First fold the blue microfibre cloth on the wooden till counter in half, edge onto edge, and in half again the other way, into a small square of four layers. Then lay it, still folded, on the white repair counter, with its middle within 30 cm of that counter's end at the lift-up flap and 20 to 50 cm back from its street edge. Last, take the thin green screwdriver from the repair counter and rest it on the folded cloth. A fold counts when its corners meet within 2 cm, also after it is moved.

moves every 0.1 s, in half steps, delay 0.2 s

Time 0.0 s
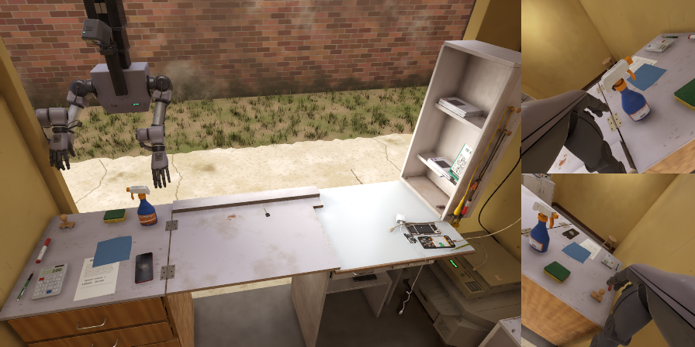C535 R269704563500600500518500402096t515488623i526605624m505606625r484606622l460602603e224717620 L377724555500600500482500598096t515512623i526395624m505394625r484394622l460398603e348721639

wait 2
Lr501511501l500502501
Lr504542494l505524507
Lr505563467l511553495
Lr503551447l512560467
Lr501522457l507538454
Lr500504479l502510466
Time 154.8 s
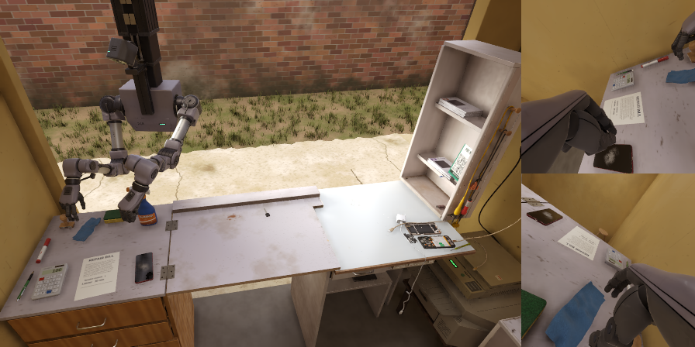C535 R288747517500600496503496400066t516505624i524586626m505586625r489540566l473538559e304742609 L370722482500600500569500573000t515457624i521447626m505449625r488459560l473461555e387705571

R501504502t500499500i500502500m500503500r500500501l500499500
R503518505500504500500t499494500i501506500m500507500l500500501
R507532512501506502500t499489500i501509500m500510500r500500501l500500501
R509542516503508501500
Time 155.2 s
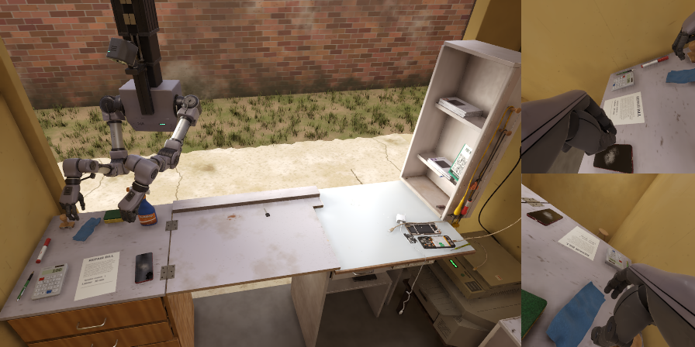C535 R289748518500600496503496400061t515510624i524586626m505585625r489540566l473537559e304742609 L370722482500600500569500573000t515457624i521447626m505449625r488459560l473461555e387705571

R510544517503510501500t500496500
R507544517503510501500
R509544516503510501500
R506536510
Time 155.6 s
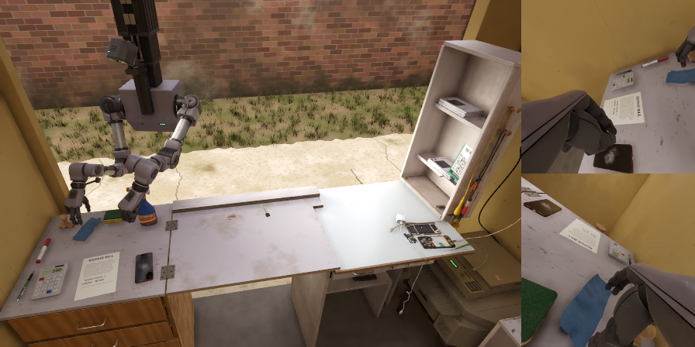C535 R290756521499600497496497400078t515500624i525593626m505593625r489540566l473537560e308744614 L370722482500600500569500573000t515457624i521447626m505449625r488459560l473461555e387705571

R503526505
R499520503500502500500
R499518503
R500518500
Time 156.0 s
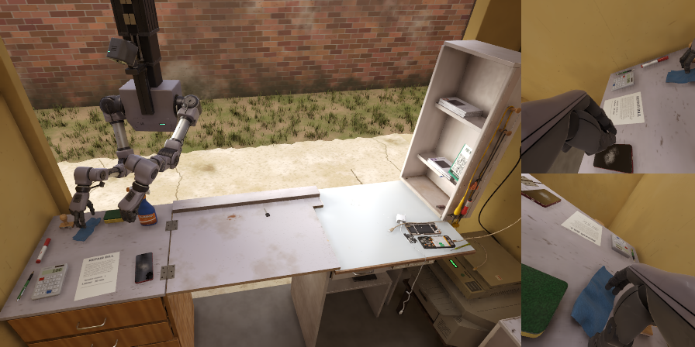C535 R291763523499600498493498400078t515500624i525593626m505594625r489540566l473537560e310746619 L370722482500600500569500573000t515457624i521447626m505449625r488459560l473461555e387705571

R500516500
R500510500
R500504500t500502500i500499500m500498500
R501502497t500505500i500496500m500495500
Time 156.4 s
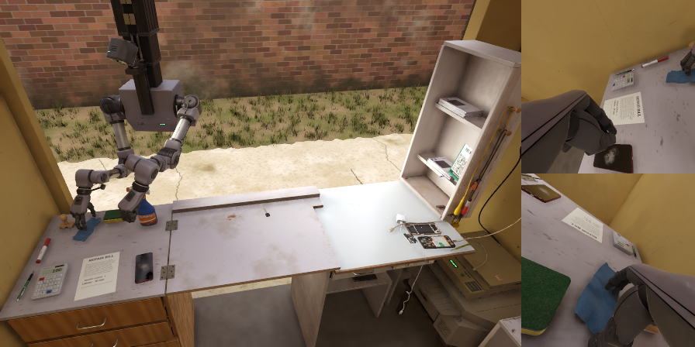C535 R291766523499600498492498400078t515500624i525593626m505593625r489540566l473537560e310747621 L370722482500600500569500573000t515457624i521447626m505449625r488459560l473461555e387705571

R500502496i499492500m500495500 Li500502499
R500502496t500505500i500496500m500495500
R500502496t500505500i500496500m500495500
R500502496t500505500i500497500m500495500
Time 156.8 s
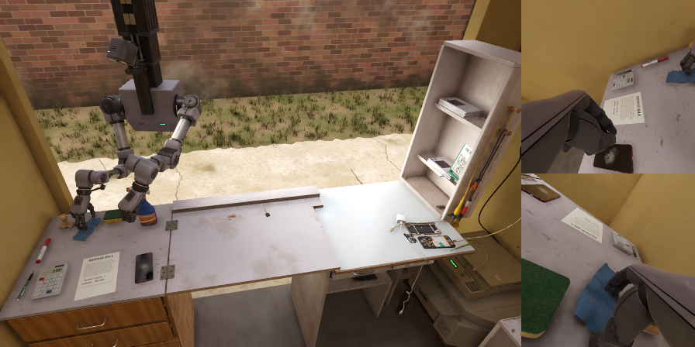C535 R291766522499600498492498400070t515503624i524587626m505589625r489540566l473537560e310746620 L370722482500600500569500573000t515457624i521447626m505449625r488459560l473461555e387705571

R499502494t501505500
R499502494t501505500m500498500l500500499
R499502494t501512500i500495500m500495500r500500497l500500498
R501502497498500501500t501519499i499492499m500492499l500500497
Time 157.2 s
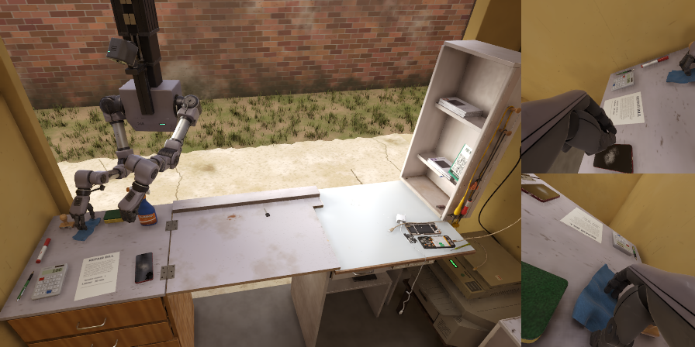C535 R291766521499600498492498400063t515506624i524584626m505584625r489540566l473537560e310746619 L370722482500600500569500573000t515457624i521447626m505449625r488459560l473461555e387705571

Rt501518499i499492499m500492499r500500497
Rt500511499i500494499m500493499r500500497l500500497
Rt500504500i500495500m500495500r500500497
Rr500500497l500500498 Li500503499
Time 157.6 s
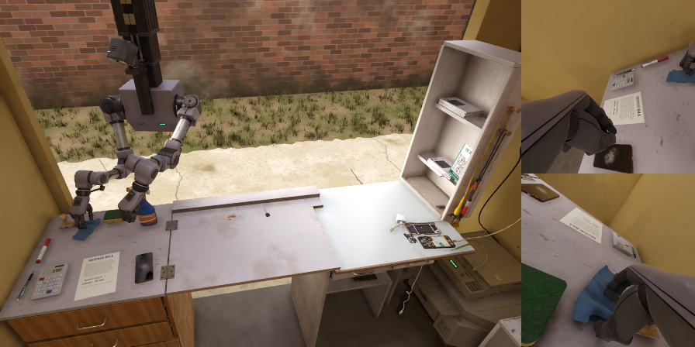C535 R291766521499600498492498400037t515523624i523576625m505575624r489540563l473537557e310746619 L370722482500600500569500573000t515457624i521447626m505449625r488459560l473461555e387705571

Rt500499500r500500497l500501498
Ri500499500r500501499
Rl500501500
R500502500m500499501r500501502l500500501
R499502498t500496501i500502501m500502501r500500502l500500502
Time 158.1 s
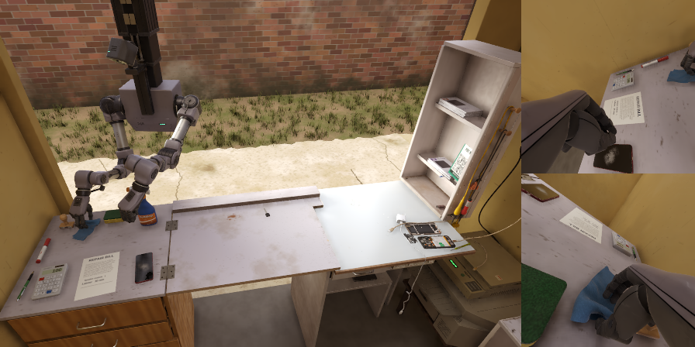C535 R291766520499600498492498400034t515523623i523572625m505572624r488541559l473538554e310746619 L370722482500600500569500573000t515457624i521447626m505449625r488459560l473461555e387705571

R500502496t500490501i501509501m500509501r500499504l500499503
R499502494t500485501i501513501m500514501r500499505l500499504
R499502494t499486500i501511500m500512500l500499504
R500504496t499488500
R500502496t499491500r500500501
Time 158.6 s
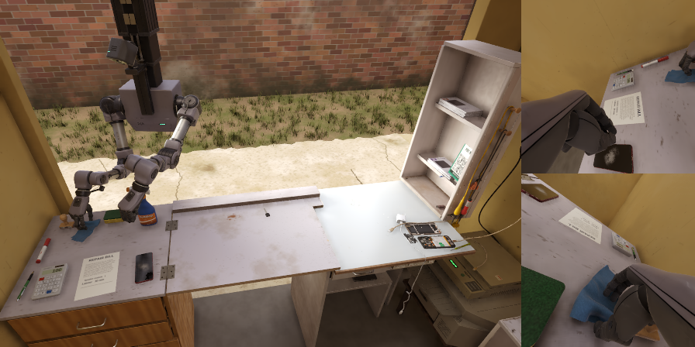C535 R291766519499600497492497400053t516514624i524583626m505582626r489540565l473537558e309746618 L370722482500600500569500573000t515457624i521447626m505449625r488459560l473461555e387705571

R500502496t500493500
R500502496t500495500
R502502495500500500500
R502502495
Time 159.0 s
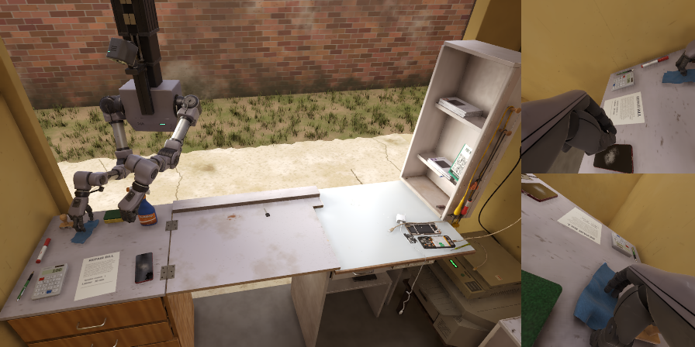C535 R291766518499600498492498400066t515505624i524586626m505586625r489540566l473537560e309746617 L370722482500600500569500573000t515457624i521447626m505449625r488459560l473461555e387705571

Rt500500499
Rt501502500
Rt501503500
Rt501503501
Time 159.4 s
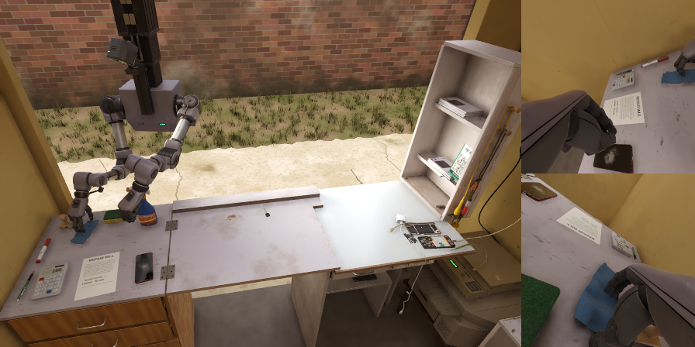C535 R291766517499600498492498400068t514503624i524586626m505586625r489540566l473537560e309745616 L370722482500600500569500573000t515457624i521447626m505449625r488459560l473461555e387705571

Rt501504501
Rt501505501
R500500500t501505500
R500492500t501505500
R499482498500500500500t500501500i500504500m500503500
R499474494t500494500i501507500m500507500
R498476488t500491500i501508500m500508500
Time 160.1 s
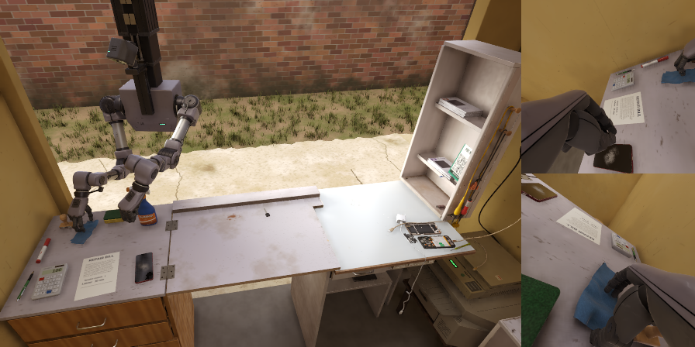C535 R291764517499600498492498400064t515508625i524587626m505587625r489540566l473537560e309745616 L370722482500600500569500573000t515457624i521447626m505449625r488459560l473461555e387705571

R497482479500498500500
R498488471t500496500
R496492468502498499500
R497492470
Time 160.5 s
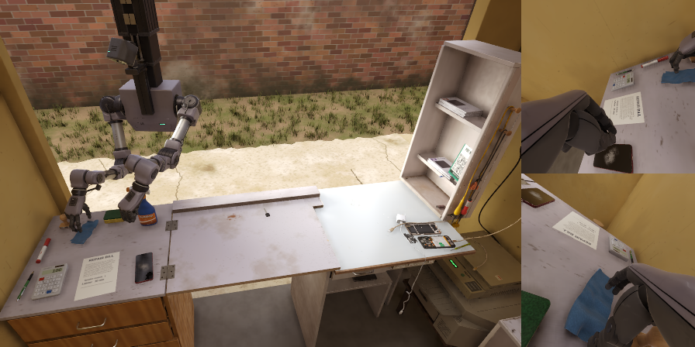C535 R290761513499600498493498400080t515499625i525595626m505595625r489540566l473537560e308743611 L370722482500600500569500573000t515457624i521447626m505449625r488459560l473461555e387705571

R495494480
hold
hold
hold
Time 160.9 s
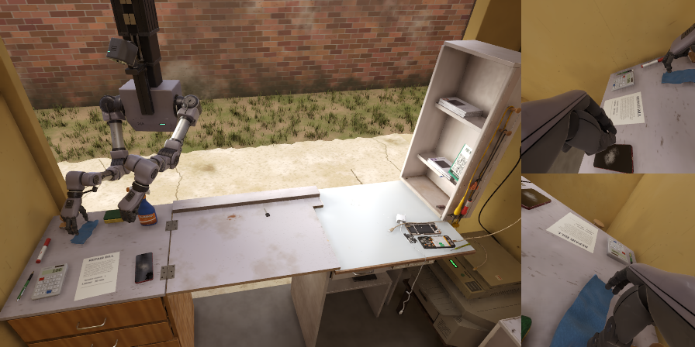C535 R290759509499600499493499400081t515499625i525595626m505595625r489540566l473537560e306741607 L370722482500600500569500573000t515457624i521447626m505449625r488459560l473461555e387705571

R502512503
R502524508
R502528508
R500522504
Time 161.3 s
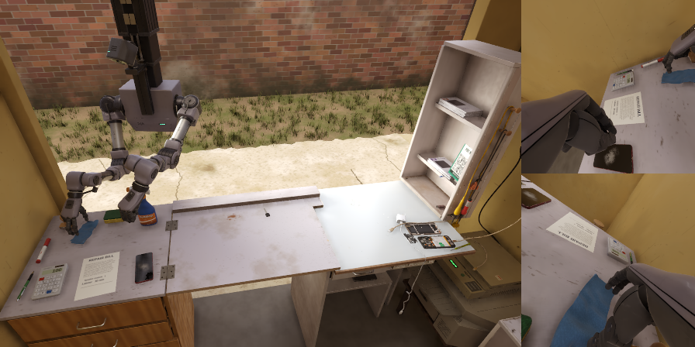C535 R290761510499600499493499400081t515499625i525595626m505595625r489540566l473537560e306741607 L370722482500600500569500573000t515457624i521447626m505449625r488459560l473461555e387705571

R501518502
R501514502
R500510500
Rt500498500i500503500m500503500
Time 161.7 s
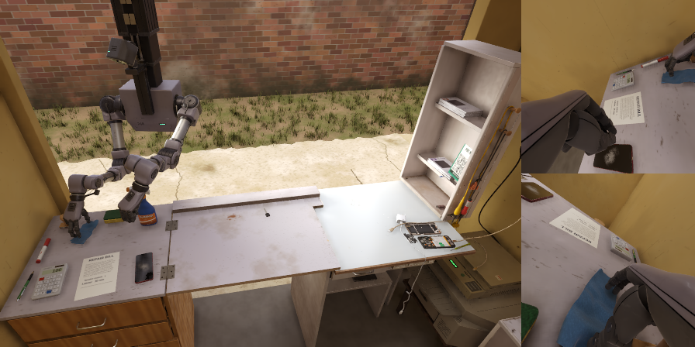C535 R290765511499600499493499400081t515499625i525595626m505595625r489540566l473537560e306742610 L370722482500600500569500573000t515457624i521447626m505449625r488459560l473461555e387705571

R501502497t500494500i501506500m500507501
R500502496t500490498i501508499m500512500
R501502493t500490497m500512499
R500504491t500494498i500503499m500509499
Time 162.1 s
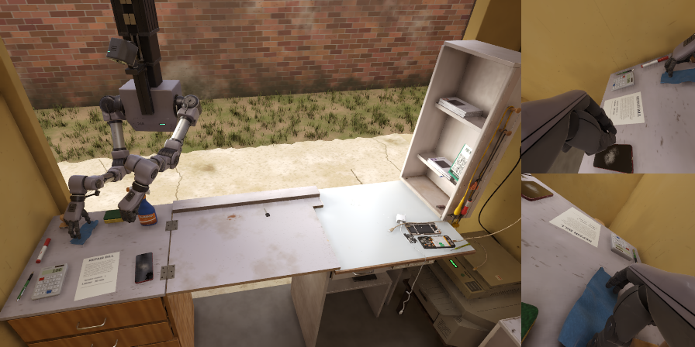C535 R290766510499600499493499400093t515493624i525601625m505601626r489540566l473537560e306742610 L370722482500600500569500573000t515457624i521447626m505449625r488459560l473461555e387705571

R500502491t500499500
R499500494i500501500
R499502494t500502501m500500501
R501502493m500499500
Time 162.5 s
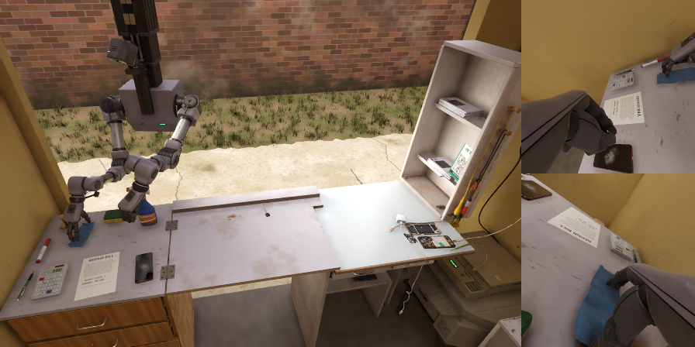C535 R290766508499600499493499400096t515487623i526604625m505610625r489540566l473537560e306742609 L370722482500600500569500573000t515457624i521447626m505449625r488459560l473461555e387705571

Rm500497500
Rm500497500
Rm500497501
Rm500497501
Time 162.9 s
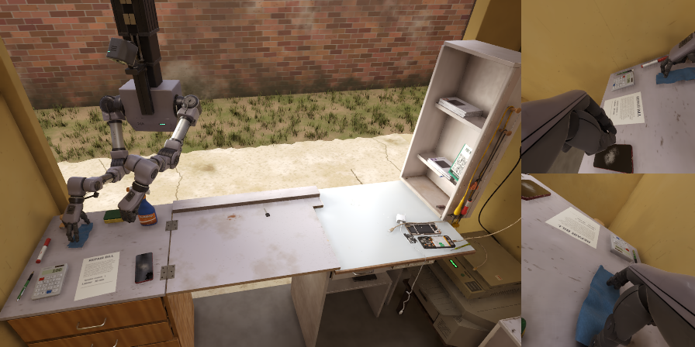C535 R290766507499600498493498400096t515489623i526605625m505608625r489540566l473537560e306741608 L370722482500600500569500573000t515457624i521447626m505449625r488459560l473461555e387705571

Rm500496501
R500502500m500496501
R500500500m500496501
R500490500m500496501
R501480502t500501500i500497500
R501476497500498500500t500505501i499494501m500496500
R500478496t500508501i499491500m500494499
R499484494500496500500t500510500i499490500m500491499
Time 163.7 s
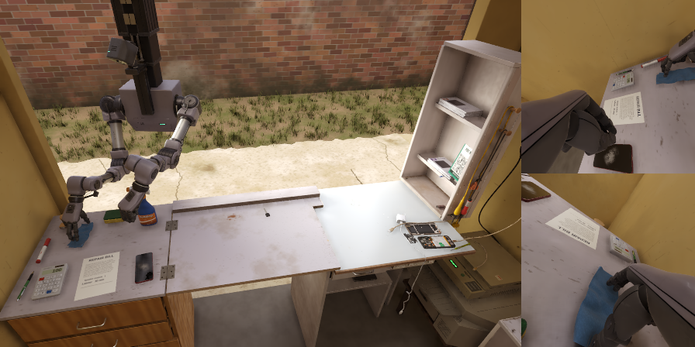C535 R290765508499600499493499400096t515489624i526603625m505603626r489540566l473537560e306741607 L370722482500600500569500573000t515457624i521447626m505449625r488459560l473461555e387705571

R501488493500496500500t500510500i499490500m500490500
R501490493500496500500t500510500i499490500m500490500
R502490492500496500500t500511500i499490500m500489500
R500492491500496500500t500511500i499489500m500489500
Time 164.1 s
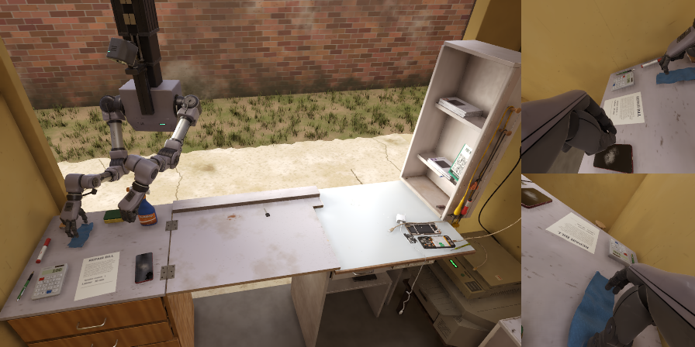C535 R290761506499600499496499400074t515502624i524590625m505593625r489540566l473537560e305740605 L370722482500600500569500573000t515457624i521447626m505449625r488459560l473461555e387705571

R500492491500496500500t500511500i499489500m500489500
R501492493500496500500t500511500i499489500m500489500
R502490492500496500500t500510500i500495500m500489500
R502490492500496500500t500509500i500495500m500495500 Li500504499
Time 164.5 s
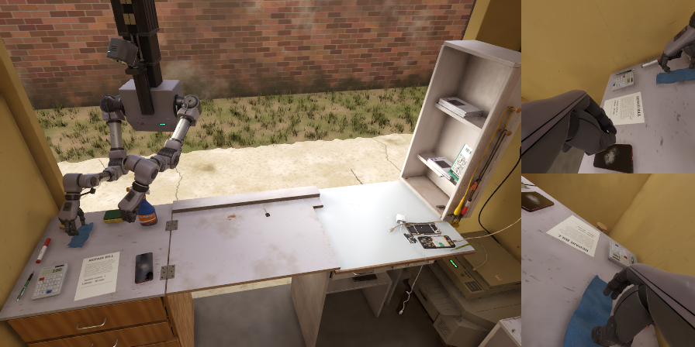C535 R290759504499600499499499400047t515515624i523576625m505579625r489540566l473537560e305739603 L370722482500600500569500573000t515457624i521447626m505449625r488459560l473461555e387705571

R500490491500496500500t500503500i500496500m500495500
R500492491500496500500t500503500
R501492493500496500500t500505499i500497499m500496499r500500499l500500499 Li500503499
Rt499500500i500499500m500499500r500500501l500501500
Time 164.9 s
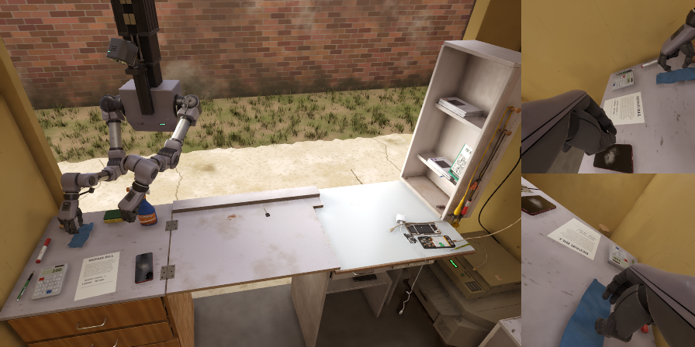C535 R291757503499600499502499400031t515524624i522569625m505570625r489540566l473537560e304737601 L370722482500600500569500573000t514457624i521448626m505449625r488459560l473461555e387705571

Rt499500500i500501500r500500501
R500500500r500500501
hold
R500502500r500500499
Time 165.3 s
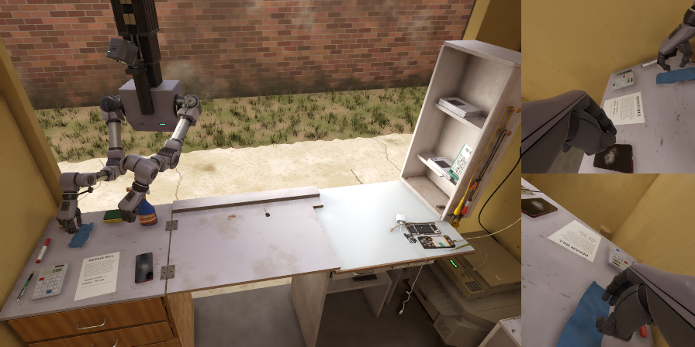C535 R291756502499600499503499400028t515525624i522569625m505568625r489540567l473538560e304737600 L370722482500600500569500573000t514457624i521448626m505449625r488459560l473461555e387705571

R500516500
R501530502498500501500
R502536503
R504532503497500499500
R503526501497500499500
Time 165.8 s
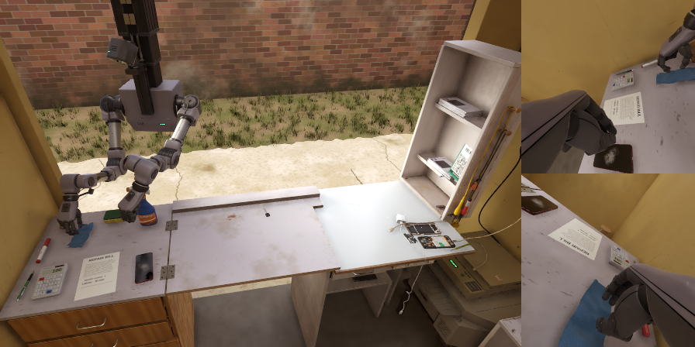C535 R291759502499600498503498400028t515525624i522569625m505568625r489540566l473538560e304738601 L370722482500600500569500573000t514457624i521448626m505449625r488459560l473461555e387705571

R500518500
R500516500
R500514500
R500510500
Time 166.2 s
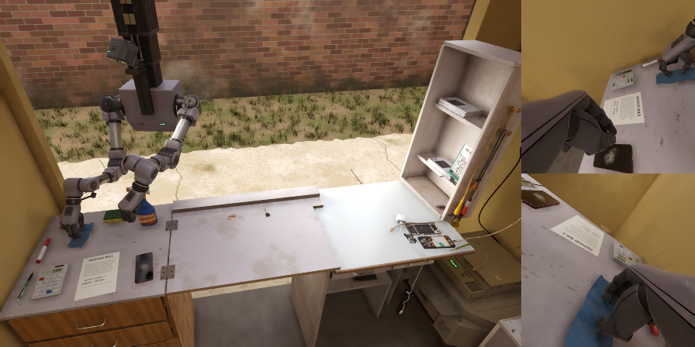C535 R291765502499600497503497400028t515525624i522569625m505568625r489540566l473538560e304739604 L370722482500600500569500573000t514457624i521448626m505449625r488459560l473461555e387705571

Rt501500500
Rt501504500i500497500m500497500
Rt500505500i500495500m500495500
Rt500505500m500495500
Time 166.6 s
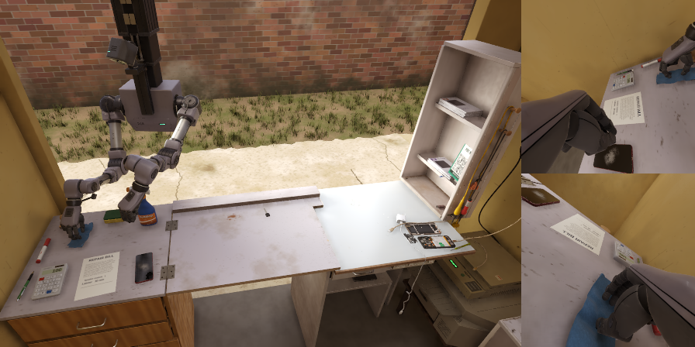C535 R291766502499600497503497400028t515525624i522568625m505568625r489540566l473538560e304739604 L370722482500600500569500573000t514457624i521448626m505449625r488459560l473461555e387705571

Rt500505500i500495500m500495500
Rt500504500i500495500m500495500
Rt500504500i500495500m500495500 Li500502499
Rt500505500i500495500m500495500
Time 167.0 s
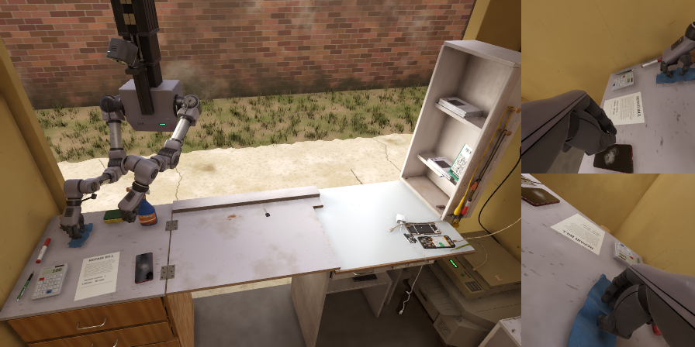C535 R291766502499600497503497400018t515529624i522563625m505562625r489540566l473538560e304739604 L370722482500600500569500573000t514457624i521448626m505449625r488459560l473461555e387705571

Rt501505500i500495500m500495500
Rt501505500i500495500m500495500
Rt501505500i499495500m500494500
Rt500505500i499495500m500494500
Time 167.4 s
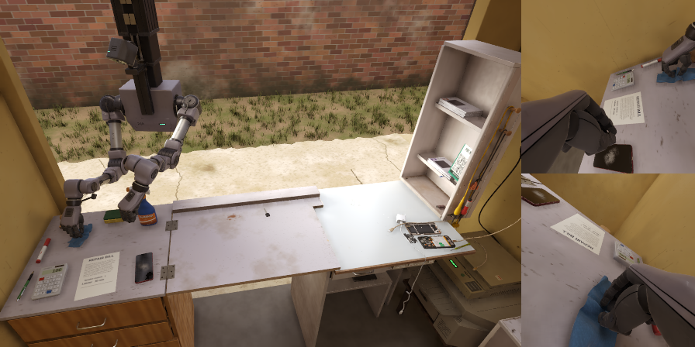C535 R291766502499600497503497400007t515534624i521557625m505556626r489540566l473538560e304739604 L370722482500600500569500573000t515457624i521447626m505449625r488459560l473461555e387705571

Rt500505500i499494500m500494500
Rt500506500i499494499m500495500
Rt500506498i500496498m500497498
Rt501514495i499491497m500492496r500500498l500500498
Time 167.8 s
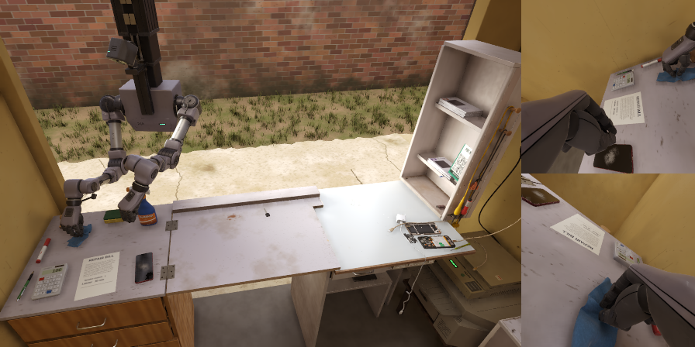C535 R291766502499600497503497400000t515537625i521553626m505550626r489540566l473538560e304739604 L370722482500600500569500573000t515457624i521447626m505449625r488459560l473461555e387705571

Rt502521492i499488495m500489494r500500497
Rt502523492i499488495r500500497l500500497
Rm500489494r500500497 Li500503499
Rr500500497l500500498
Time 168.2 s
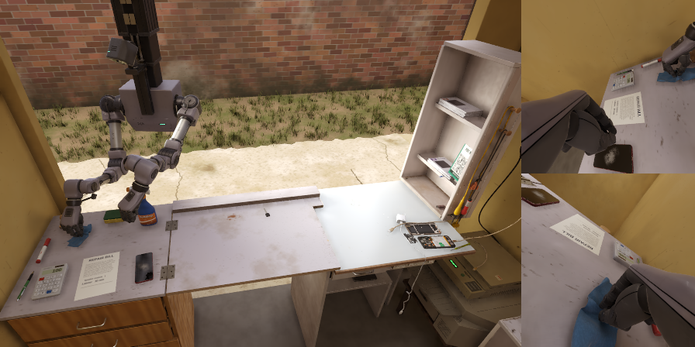C535 R291766502499600496503496400000t515537625i521551626m505549626r489540564l473538558e304739604 L370722482500600500569500573000t515457624i521447626m505449625r488459560l473461555e387705571

Rr500500497l500500498
Rr500500497l500500498
Rr500501497l500500498
Rl500501498
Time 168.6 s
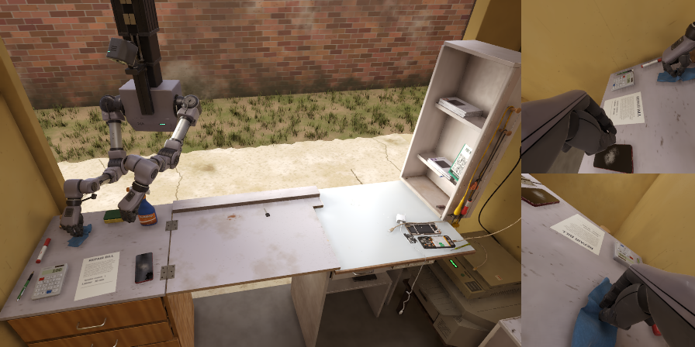C535 R291766502499600496503496400000t515537625i521551626m505550627r489540559l473538555e304739604 L370722482500600500569500573000t514457624i521447626m505449625r488459560l473461555e387705571

Rr500501498l500501498
Rr500501499l500501498
Rr500501499l500501498
Rr500501499
Rr500501499l500501499
R499500503
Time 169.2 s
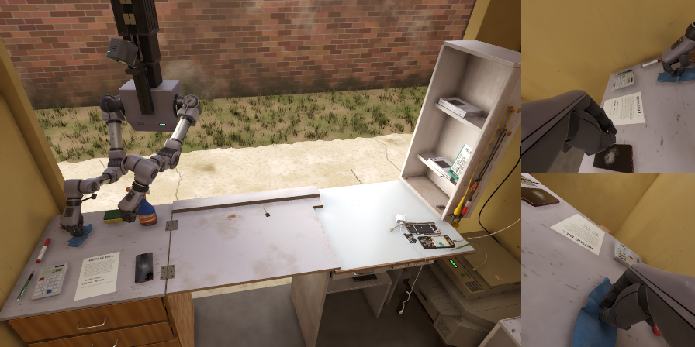C535 R291766502499600496503496400000t515537625i521551626m505550627r488542556l472540552e304739604 L370722482500600500569500573000t514457624i521447626m505449625r488459560l473461555e387705571

R499486503
R501474502
R502466499
R501464497
R502460495497498499500
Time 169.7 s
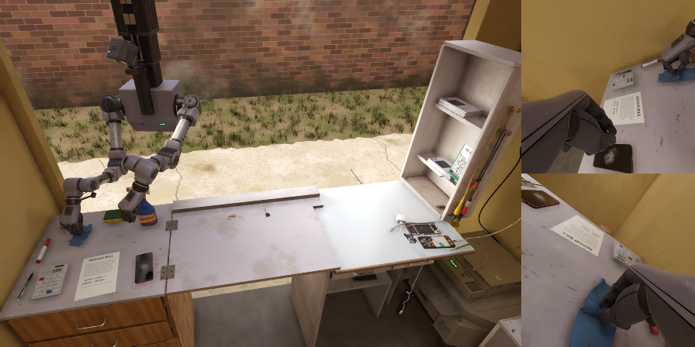C535 R291762502499600497503497400000t515537625i521551626m505550627r488543556l472540551e304739603 L370722482500600500569500573000t514457624i521447626m505449625r488459560l473461555e387705571

R506458490495496498500
R509456488492496498500
R510454485490494499500
R510456485490494499500
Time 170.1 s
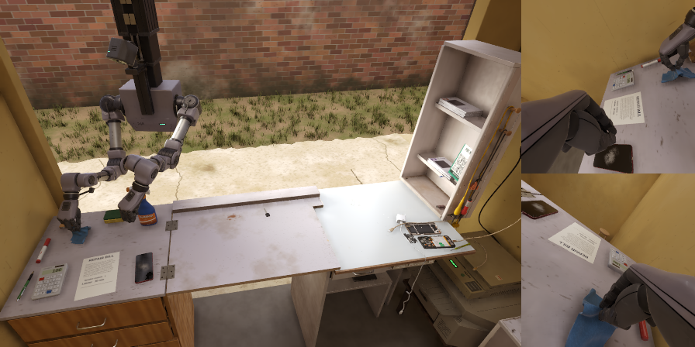C535 R292755501499600495504495400000t515537625i521551626m505550627r488543556l472540551e304737601 L370722482500600500569500573000t514457624i521447626m505449625r488459560l473461555e387705571

R507466487
R503482494
hold
hold
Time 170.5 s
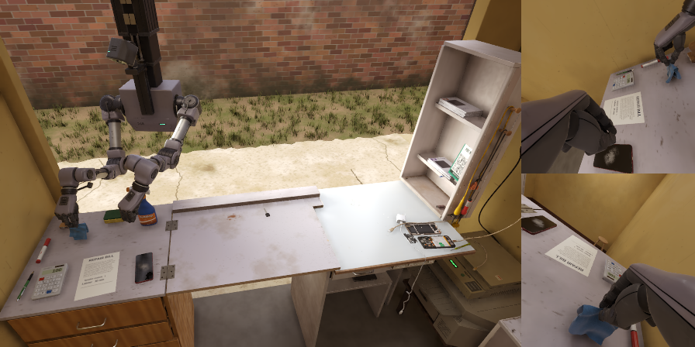C535 R293747498501599489508489401000t515537625i521551626m505550627r488543556l472540551e305735598 L370722482500600500569500573000t514457624i521447626m505449625r488459560l473461555e387705571

hold
hold
hold
hold
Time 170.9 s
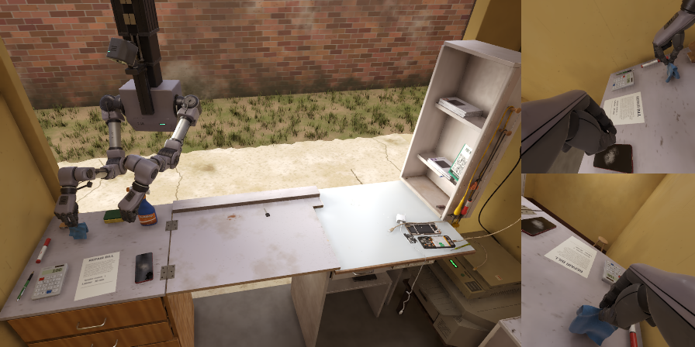C535 R294746498501599489508489401000t515537625i521551626m505550627r488543556l472540551e305735598 L370722482500600500569500573000t514457624i521447626m505449625r488459560l473461555e387705571

R503502496492498498500
R508502493483498498500
R510502490476496498500
R515502487470496496500
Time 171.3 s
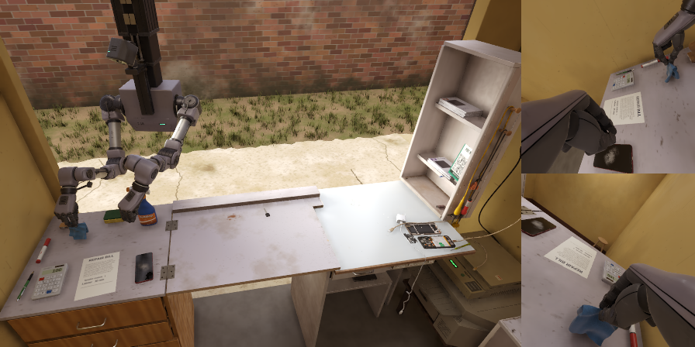C535 R294746497501599487508487401000t515538625i521551626m505550627r488543556l472540551e305735599 L370722482500600500569500573000t514457624i521447626m505449625r488459560l473461555e387705571

R515500482465496495500
R516502484463496496500
R515502482463494496500
R514502483466494496500
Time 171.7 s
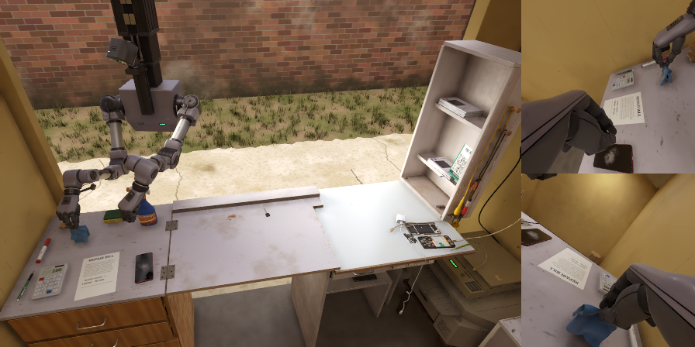C535 R297746493505593464510464407000t514538625i521551626m505550627r488543556l472540551e307741607 L370722482500600500569500573000t514457624i521447626m505449625r488459560l473461555e387705571

R509502488473496497500
R507502492480498497500
R504502495
R502502499496500500500
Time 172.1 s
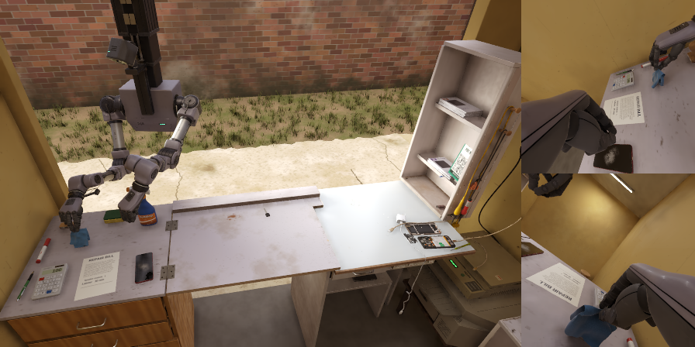C535 R300746490508583445512445418000t514538625i521551626m505550627r488543556l472540551e307743611 L370722482500600500569500573000t514457624i521447626m505449625r488459560l473461555e387705571

R500500500
hold
hold
hold
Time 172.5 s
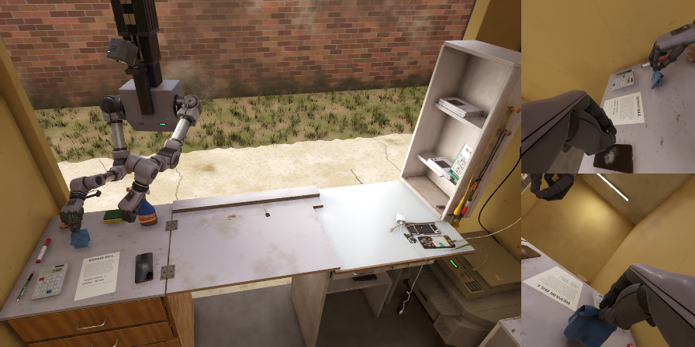C535 R300746489508581443512442419000t514538625i521551626m505550627r488543556l472540551e307743612 L370722482500600500569500573000t514457624i521447626m505449625r488459560l473461555e387705571

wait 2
R502512492
R504526486
R503528501
R497522520
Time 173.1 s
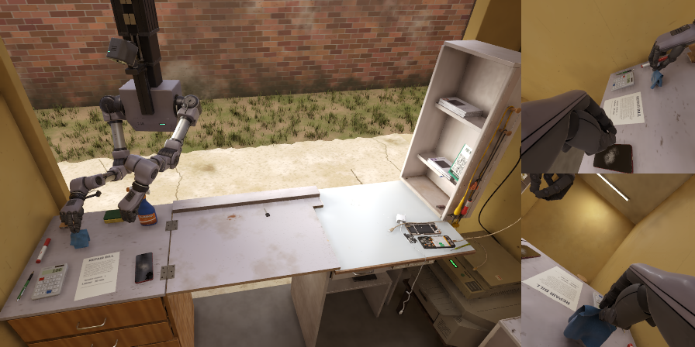C535 R300748488508581443512442419000t514538625i521551626m505550627r488543556l472540551e307743611 L370722482500600500569500573000t514457624i521447626m505449625r488459560l473461555e387705571

R495518535
R492514539
R492512539
R494512538
